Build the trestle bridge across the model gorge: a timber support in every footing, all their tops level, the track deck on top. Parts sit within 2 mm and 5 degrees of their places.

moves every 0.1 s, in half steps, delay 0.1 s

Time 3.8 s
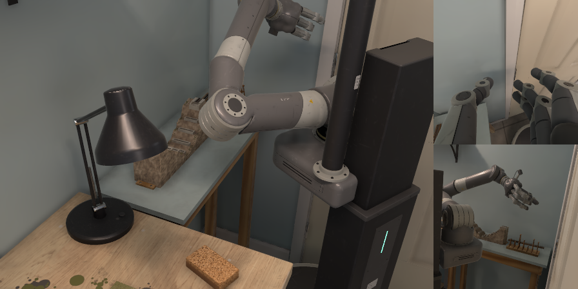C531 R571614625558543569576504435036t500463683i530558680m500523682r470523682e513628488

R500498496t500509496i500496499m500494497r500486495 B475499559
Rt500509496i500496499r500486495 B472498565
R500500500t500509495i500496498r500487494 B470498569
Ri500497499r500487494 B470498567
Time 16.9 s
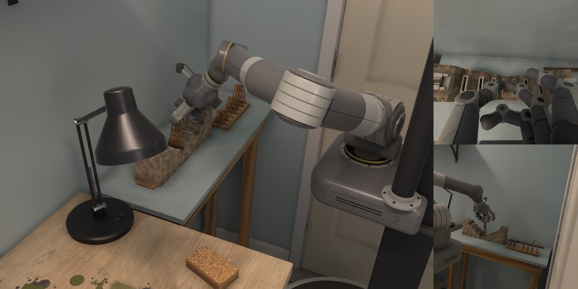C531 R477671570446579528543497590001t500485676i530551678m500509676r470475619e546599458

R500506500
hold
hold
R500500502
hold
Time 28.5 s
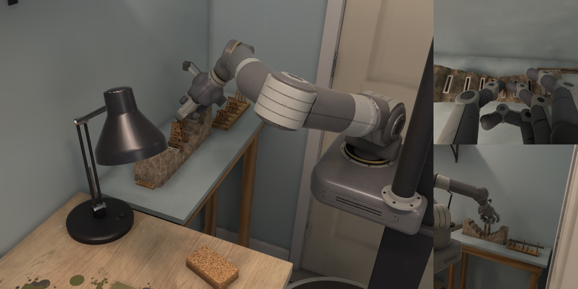C531 R480672578444578528542498591001t500486676i530551678m500510677r470475619e538603463

hold
hold
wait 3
R500500502
hold
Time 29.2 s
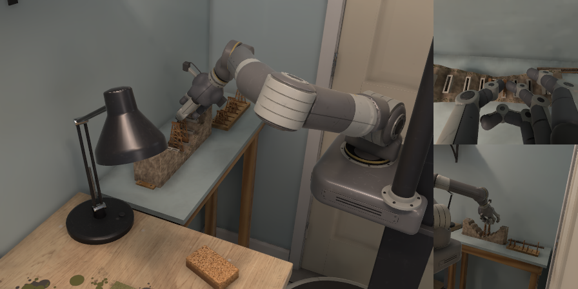C531 R480672578444578528542498591001t500486676i530551678m500510677r470475619e538603464

R500502502
hold
R500504500e496510498
R500504500
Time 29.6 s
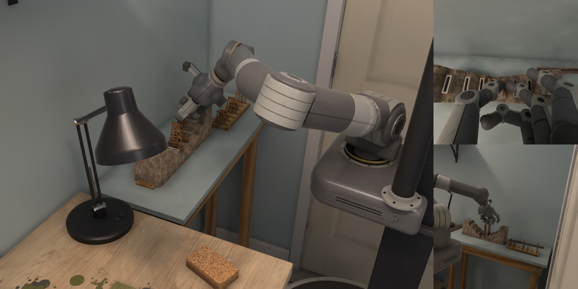C531 R480672579444578528542498591001t500486676i530551678m500510677r470475619e538604464

R500504500
R502502500
R504502498500502500500
R502502498
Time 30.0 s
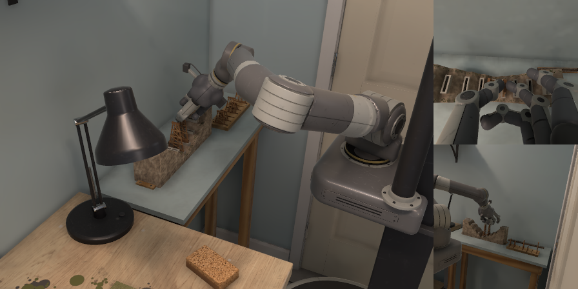C531 R481673579444578528542498591001t500486676i530551678m500510677r470475619e538605463

R502504498
R502504500500502500500
R498504502500502498500
R494504502500500496500
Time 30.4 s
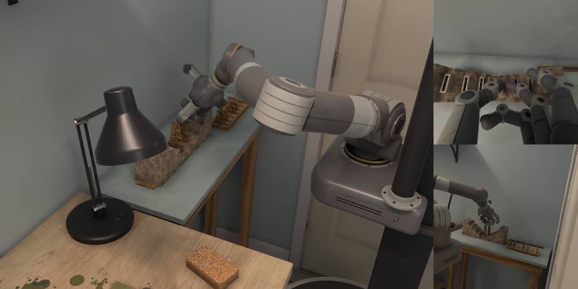C531 R481674578444578529544498590001t500486676i530551678m500510677r470475619e538606463

R494504504498500494500
R496502506498500494500
R496502504
hold
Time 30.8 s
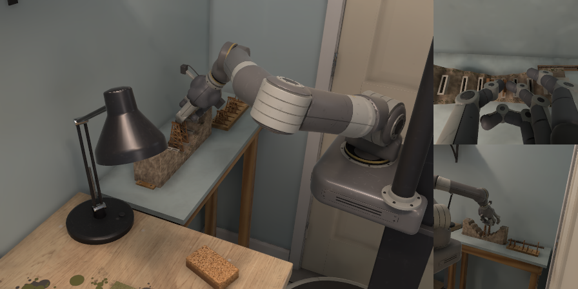C531 R480675579448580528543497590001t500486676i530551678m500510677r470475619e536605464

hold
hold
Rt500495500m500506499
Rt500493499
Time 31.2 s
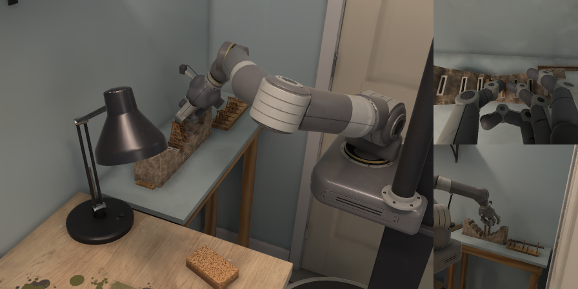C531 R480675579448580528543497590002t500485676i530551678m500510676r470475619e536605464

Rt500492499m500506499
Rt500496500m500508501
Rt500501501m500505502
Rt500504501m500502502
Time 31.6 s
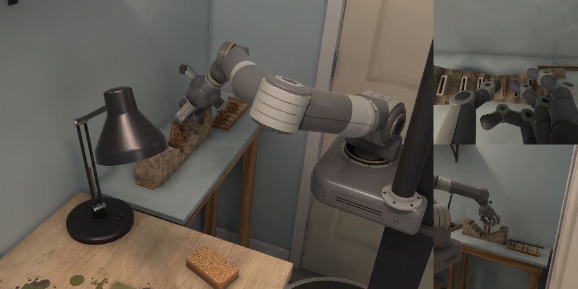C531 R480675579448580528543497590016t500479676i530551678m500519677r470475619e536605464

Rt500504500
hold
hold
R500484500
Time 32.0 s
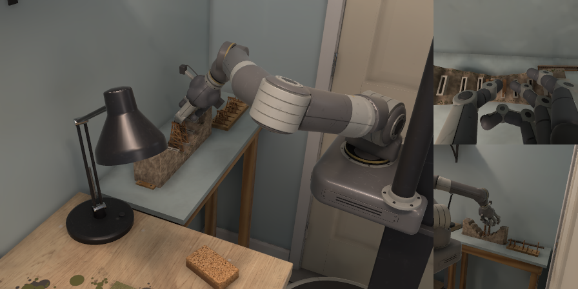C531 R480675579448580528543497590013t500482676i530551678m500519678r470475619e536605464

R502468502
R507458510
R513458523
R528468547
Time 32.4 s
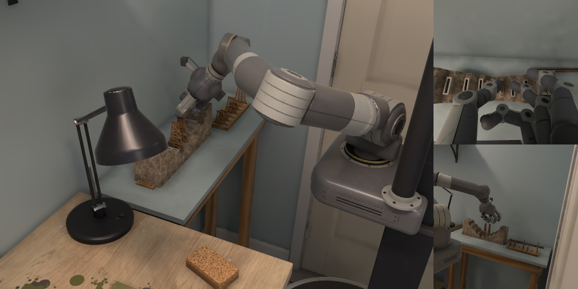C531 R481667582448580528543497590013t500482676i530551678m500519678r470475619e538600467

R542482568
R550492584e474462577
R555498589e472466588
R555502589500500498500
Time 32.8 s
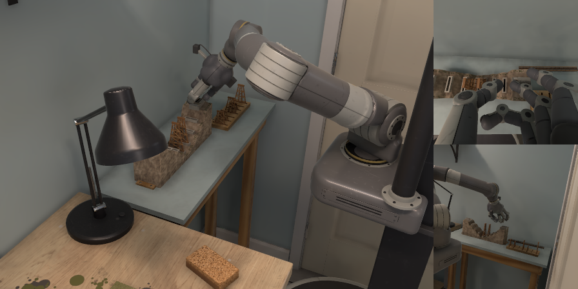C531 R492664599447580528543497590013t500483676i530551678m500519678r470475619e533591483

R557504589
R557502591
R555502589e491478599
R555502589e493486598
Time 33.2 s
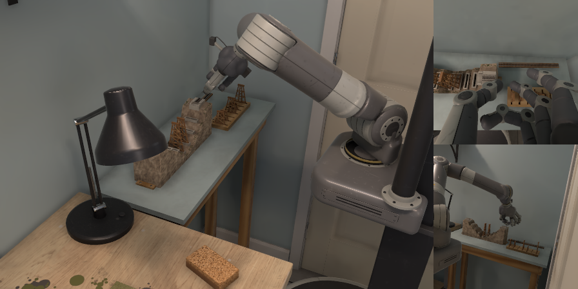C531 R504665619448581527543497590013t500483676i530551678m500519678r470475619e530584505

R555502589e497488600
R557502589e503490600
R557502589500500498500e507496598
R555502589e511502598
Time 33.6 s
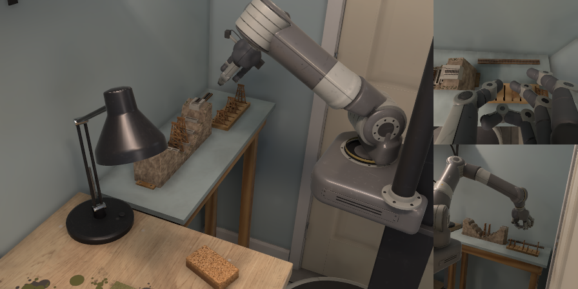C531 R517666639448581527543497590013t500483676i530551678m500519678r470475619e531582528

R555504589e513506595
R552514583e513512591
R546526574e510520584
R533542554
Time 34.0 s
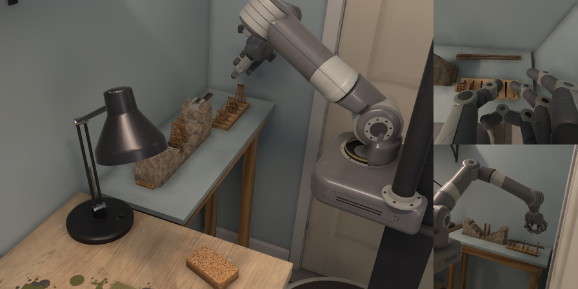C531 R528669657449582527543497590013t500483676i530551678m500519678r470475619e534585549

R522554535
R511552515
R504542504
R502528500
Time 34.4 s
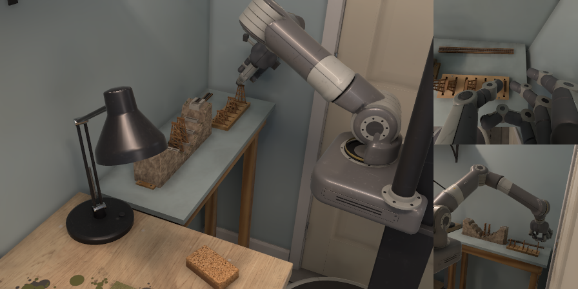C531 R531680662449581527543497590013t500483676i530551678m500519678r470475619e534590557

R500518500
R500512498
R500508498
hold
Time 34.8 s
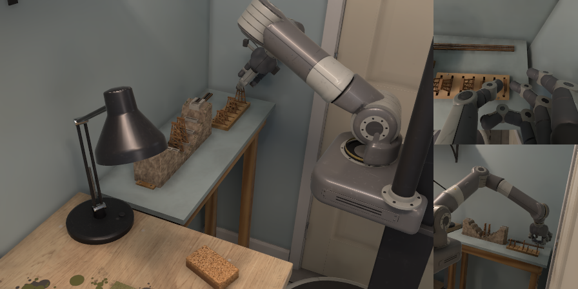C531 R531683662449581527543497590013t500483676i530551678m500519678r470475619e533591557

hold
hold
Rt500503500m500491498
hold
Rm500491498
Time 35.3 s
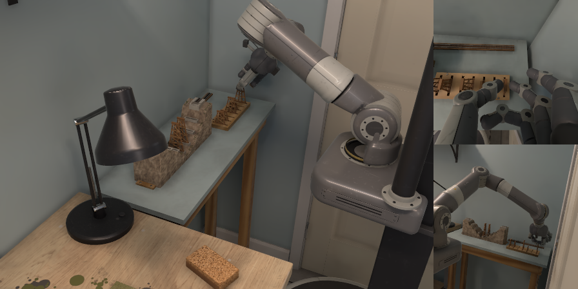C531 R531683662449581527543497590005t500484676i530551678m500513677r470475619e533591557

Rt500501500m500493499
Rt500502500m500491498
Rm500491498
Rt500504499m500489496
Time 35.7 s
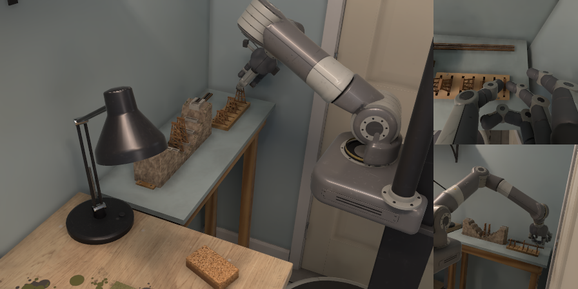C531 R531683662449581527543497590002t500483677i530551678m500509677r470475619e533591557

Rt500506498m500488495
Rt500508497m500488494
Rt500510496
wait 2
R500488500
R500474500e502494492
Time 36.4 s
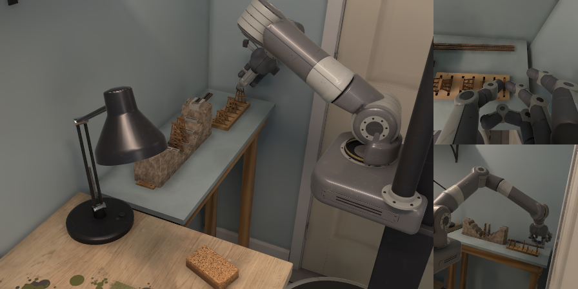C531 R531683662449581527543497590001t500484676i530551678m500508677r470475619e534591557

R500454500e503486488
R500440500
R500420500
R500408498
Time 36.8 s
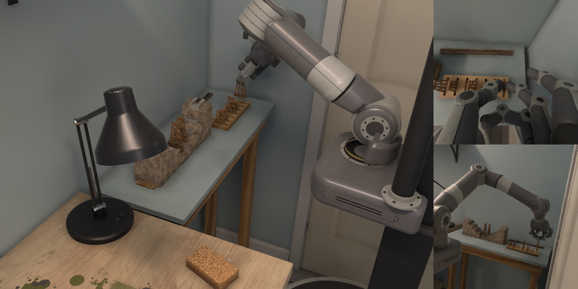C531 R531671662449581527543497590001t500484676i530551678m500508677r470475619e536585553

R493406490e518462469
R487414479e512468461
R476436461e503472448
R467458444e497478434
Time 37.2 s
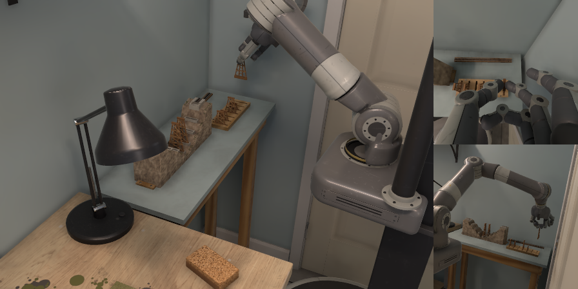C531 R529652659449581528543496590001t500484676i530551678m500508677r470475619e538577544

R458480428e490486420
R452494416500500502500e487494411
R447500413e489500406
R447502413500500502500e491506406
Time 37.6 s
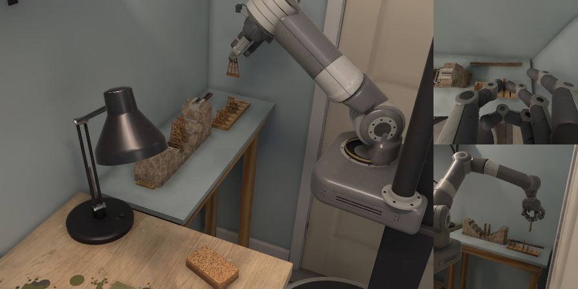C531 R520648642448581528543496590001t500484676i530551678m500508677r470475619e536576524

R449502412500498502500e493510406
R449500412500498504500e495514408
R449500412e497518408
R449500412e501524408
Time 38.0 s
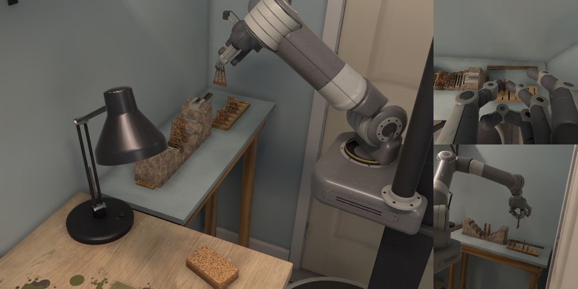C531 R508648623446579529543497590001t500484676i530551678m500508677r470475619e534579503

R449502412500500502500e505530408
R449502412500500504500e509534409
R449500410e513536411
R449500412498498502500e516540415
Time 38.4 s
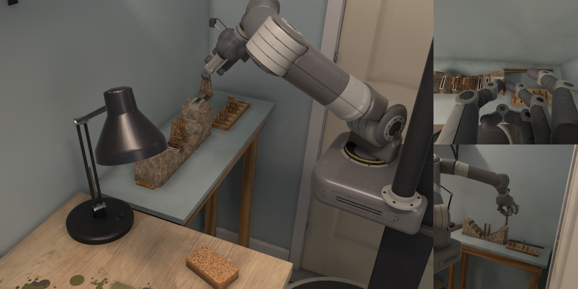C531 R497648603445578529543497590001t500484676i530551678m500508677r470475619e536587482

R449500412500498502500
R449500412
R449500412
R450502414
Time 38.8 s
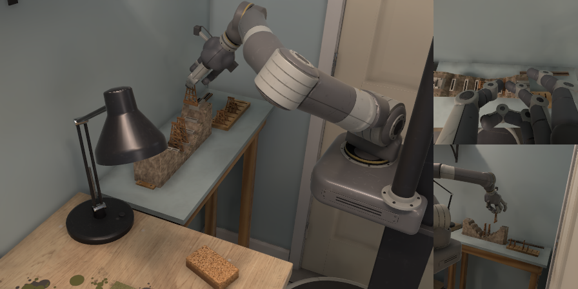C531 R485648583444578529543497590001t500484676i530551678m500508677r470475619e541598464

R454504420
R458508426
R467524444e512546463
R478544461e503548474
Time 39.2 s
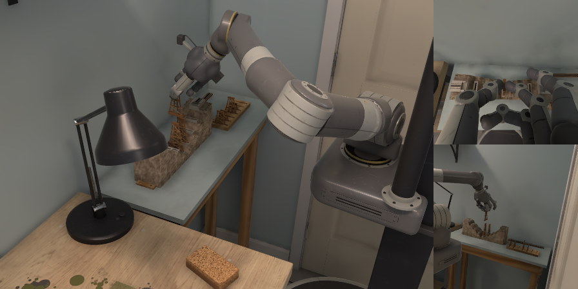C531 R475649566444578529543497590001t500484676i530551678m500508677r470475619e546608452

R489562483
R496572494
R500568500
R502556502
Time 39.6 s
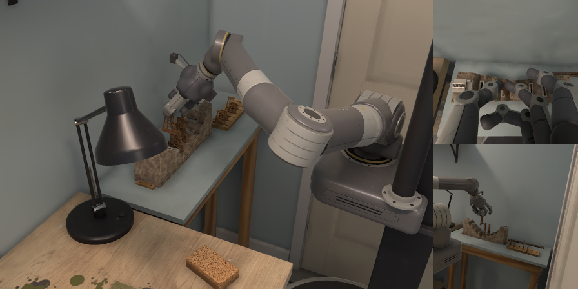C531 R473663562444578529543497590001t500484676i530551678m500508677r470475619e545618449

R502538500
R502524500
R500512500
R500506500
